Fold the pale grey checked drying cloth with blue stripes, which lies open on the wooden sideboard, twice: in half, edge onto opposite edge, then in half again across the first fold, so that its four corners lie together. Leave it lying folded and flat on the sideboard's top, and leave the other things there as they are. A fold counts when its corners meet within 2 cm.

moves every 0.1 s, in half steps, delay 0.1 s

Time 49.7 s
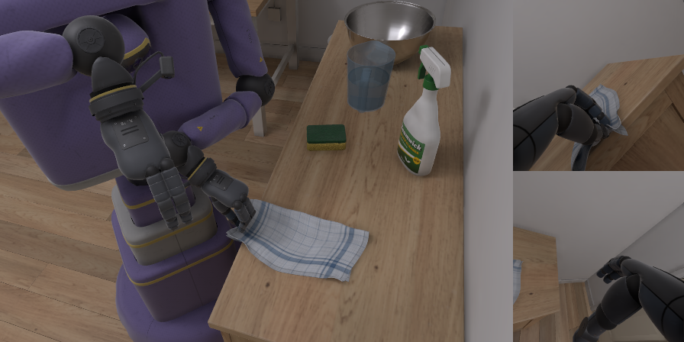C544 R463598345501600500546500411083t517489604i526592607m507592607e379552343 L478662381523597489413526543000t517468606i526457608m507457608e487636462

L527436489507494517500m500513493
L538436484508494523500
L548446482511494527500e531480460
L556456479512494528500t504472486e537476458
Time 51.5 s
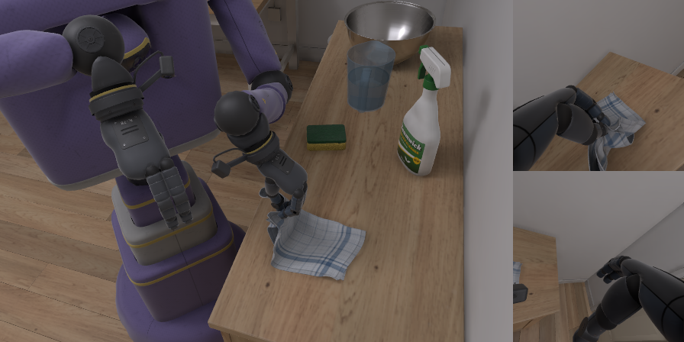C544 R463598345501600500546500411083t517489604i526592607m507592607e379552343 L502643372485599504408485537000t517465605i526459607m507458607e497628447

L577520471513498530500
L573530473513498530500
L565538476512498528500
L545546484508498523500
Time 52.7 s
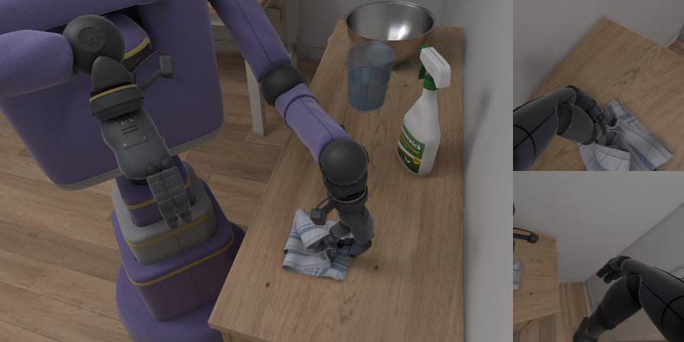C544 R463598345501600500546500411083t517489604i526592607m507592607e379552343 L523661363453587517419450531000t517464605i526458607m507458607e503619435

hold
L499496503
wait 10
L499498498t504475487i500518488m500511494e508492494
L498500497t502487494i500507494m500501497e511490495
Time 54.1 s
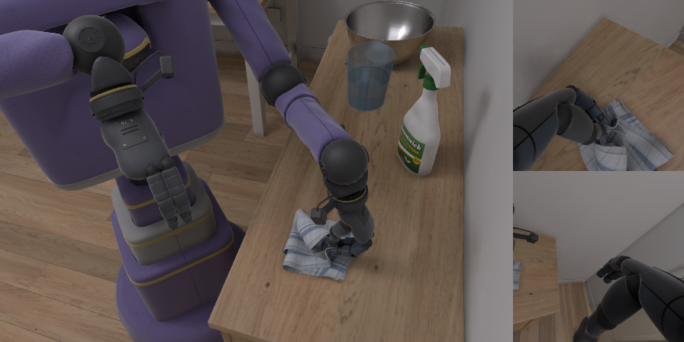C544 R463598345501600500546500411083t517489604i526592607m507592607e379552343 L523661363453587517419450530000t517464605i526458607m507458607e503619436

L499500496497500492500t501506500i500489500m500487501
L501498497492500481500t500515501i500484500m500485500
L503498498489500473500t500517501i500485499m500487500
L508500497488500467500t500512500i500490499m500491499
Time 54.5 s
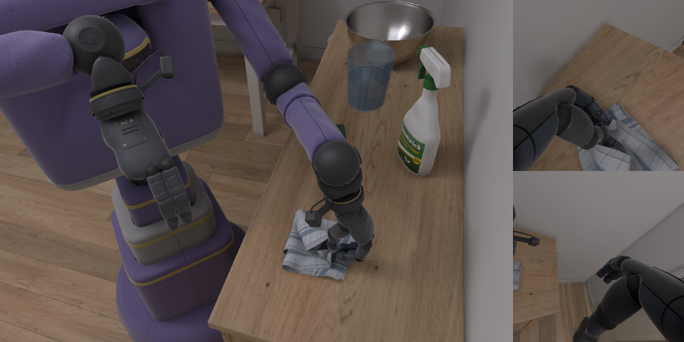C544 R463598345501600500546500411083t517489604i526592607m507592607e379552343 L523662362462591514415459532010t517472606i526446607m507446607e504619437

L511500495487500466500t500504500i500496500
L513498494487502466500i500499500m500499500
L514498493487502466500
L516496492487500466500
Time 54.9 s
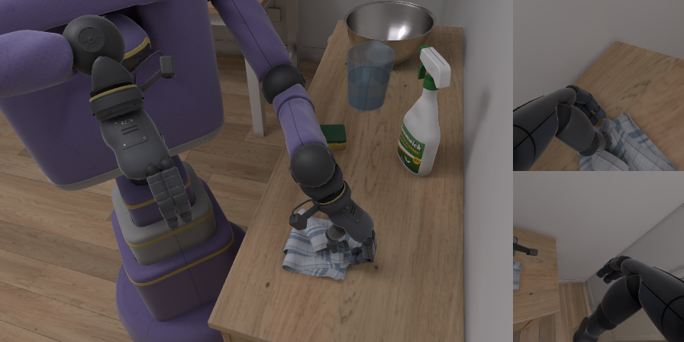C544 R463598345501600500546500411083t517489604i526592607m507592607e379552343 L527662360486599505408485535023t517479606i526441606m507441606e504622441

L517494493490500471500
L517490493492500477500
L514478496494500487500
L509464499
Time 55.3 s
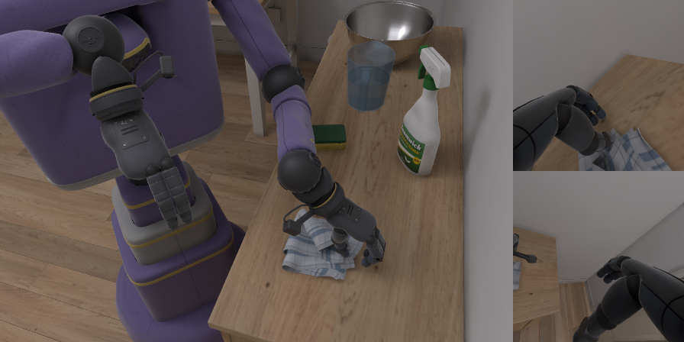C544 R463598345501600500546500411083t517489604i526592607m507592607e379552343 L532661358506600498406506535023t517479606i526441606m507441606e503623444

L500452507500508500500
L491448516502516503500
L484446530503522505500
L479446541503528505500e533496538
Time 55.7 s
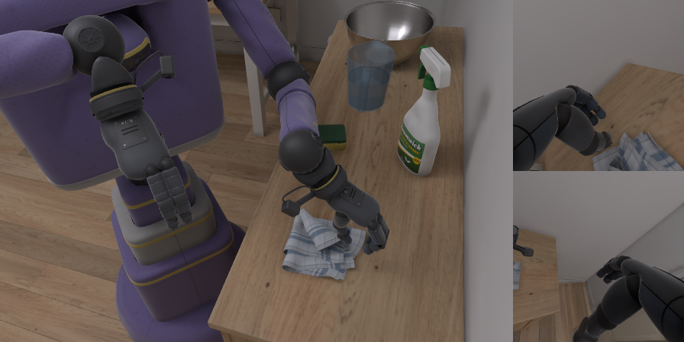C544 R463598345501600500546500411083t517489604i526592607m507592607e379552343 L532651360505600497409505542023t517479606i526441606m507441606e506623445

L473452549504530507500
L471462553504530507500
L471480551503522505500
L476494543504514502500
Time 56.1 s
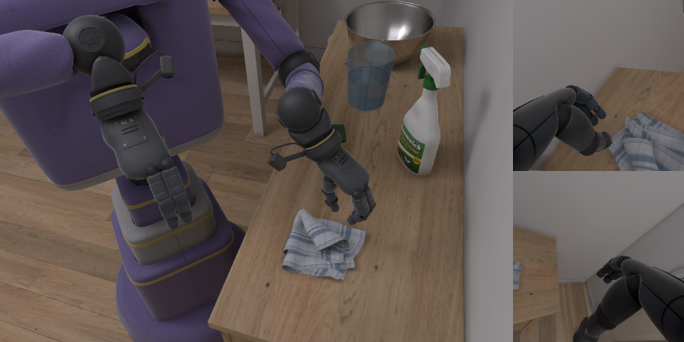C544 R463598345501600500546500411083t517489604i526592607m507592607e379552343 L526642370501600499421501561023t517479606i526441606m507441606e513623456

L485500524501508502500
hold
hold
hold
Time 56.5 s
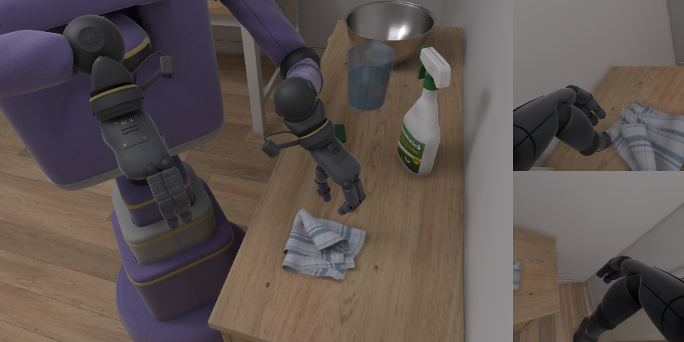C544 R463598345501600500546500411083t517489604i526592607m507592607e379552343 L524642375500600499424500565023t517479606i526441606m507441606e514623462

hold
L474504493505498504500t500494500i500505500m500505500
L450512486508498509500
L432524481514500514500i500505500m500505500
L425538478517500518500t500496499i500502499m500501500
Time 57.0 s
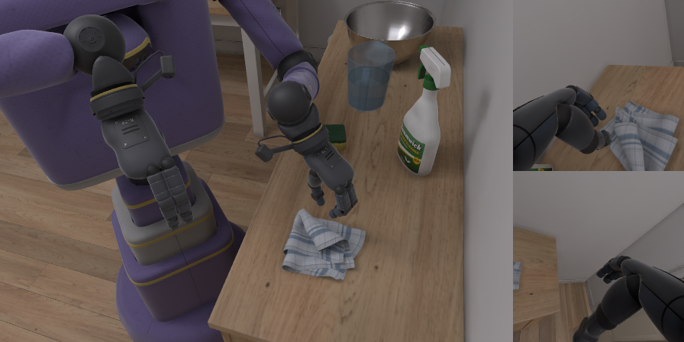C544 R464598345501600500546500411083t517489604i526592607m507592607e379552343 L519644373496600503423495564015t517475606i526444607m507444607e511624458

L431554479518498519500t501489497i500507498m500504499
L447566485515498519500t500497499i500503499m500501500
L478560496509500511500t501493498i500506498m500503499
L507550503503500505500t499505502i500499501m500499501
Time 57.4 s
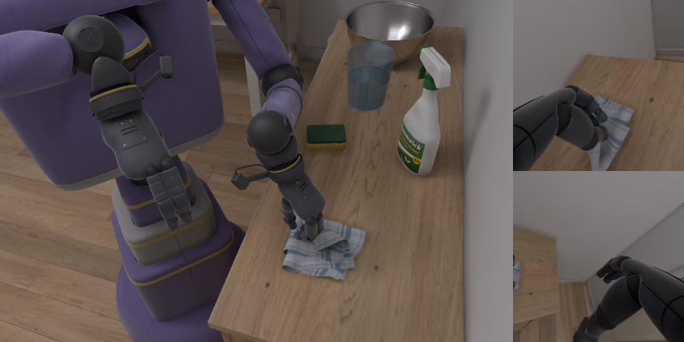C544 R463598345501600500546500411083t517489604i526592607m507592607e379552343 L504655369482597515425477562003t517468604i526449606m507449606e502627450

L528528510i500498501m500498501e515496512
L542506513
L549494515t500502500
L546494518
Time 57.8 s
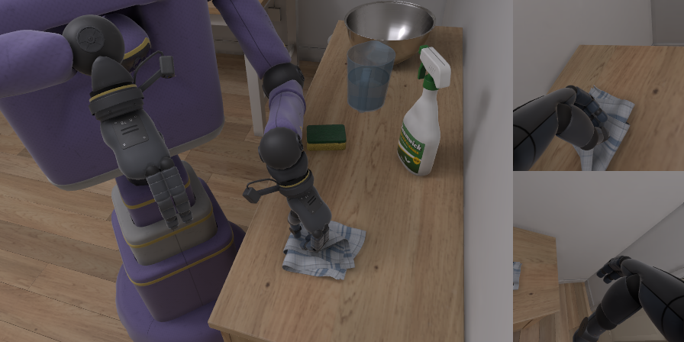C544 R463598345501600500546500411083t517489604i526592607m507592607e379552343 L509662370480597517426474561008t517472606i526448606m507448606e504627452

L545494520
L545492520
L543490522
L543488524
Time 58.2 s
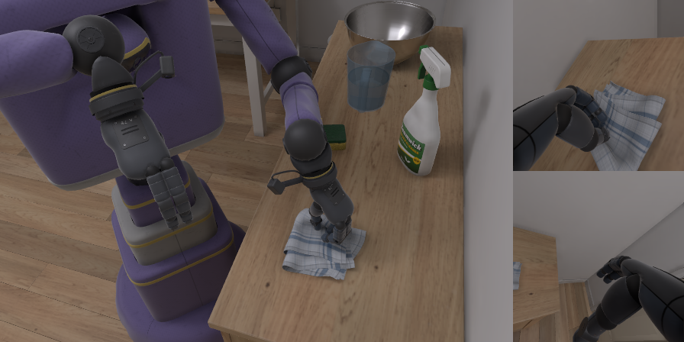C544 R463598345501600500546500411083t517489604i526592607m507592607e379552343 L519662374480597517426474562009t517472605i526447606m507447606e509625456

L539486527
L535480527
L523468523
L509456518
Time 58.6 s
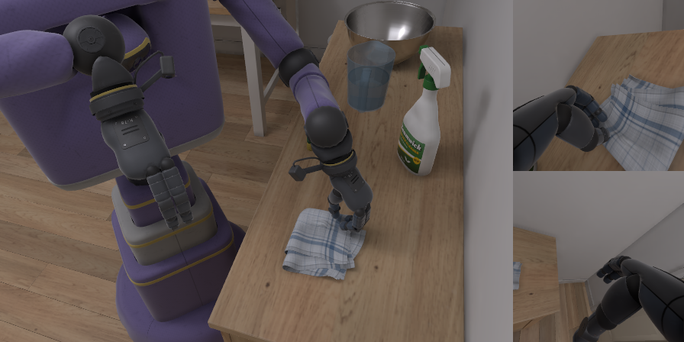C544 R463598345501600500546500411083t517489604i526592607m507592607e379552343 L528659379480597516426474562009t517472605i526447606m507447606e513624461

L501450512
L496450508
L496468505
hold
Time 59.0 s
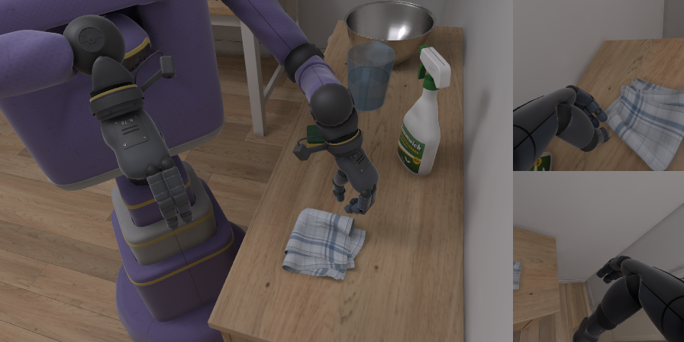C544 R463598345501600500546500411083t517489604i526592607m507592607e379552343 L530650382481597516426475562009t517472605i526447606m507447606e516622462

hold
hold
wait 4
L483498499498516501500t500512500i500488500m500488500
L470498498496532501500t500524500i500478500m500476500
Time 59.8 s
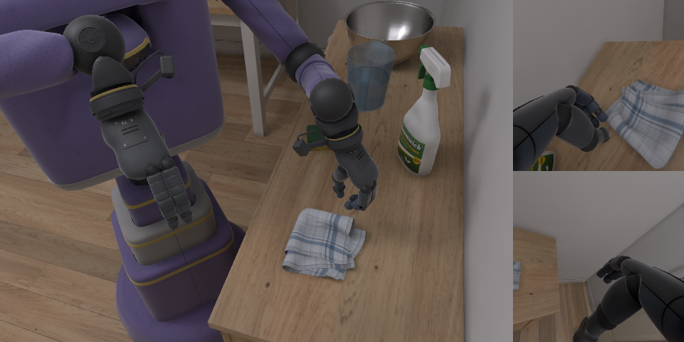C544 R464598345501600500546500411083t517489604i526592607m507592607e379552343 L530649382481597517426474562009t517472605i526447606m507447606e516621462

L468498499493536500500t500529500i500472500m500476501
L471498500492536498500m500481500
L474498501493538500500m500489499
L476498499494538499500
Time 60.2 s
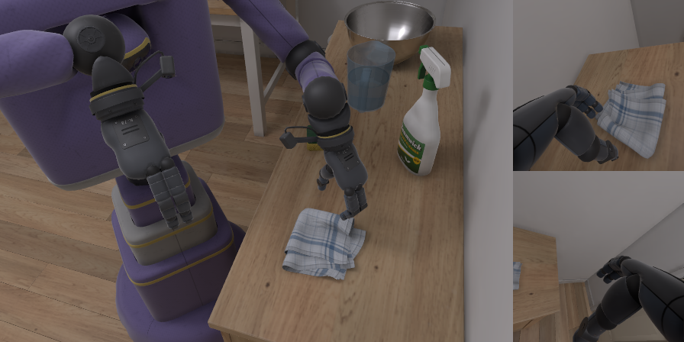C544 R463598345501600500546500411083t517489604i526592607m507592607e379552343 L524649381485598516443478579062t517499606i526421607m507421607e517622465

L476498499494536499500
L477498501493536500500
L477500501493536500500
L478500500493538500500
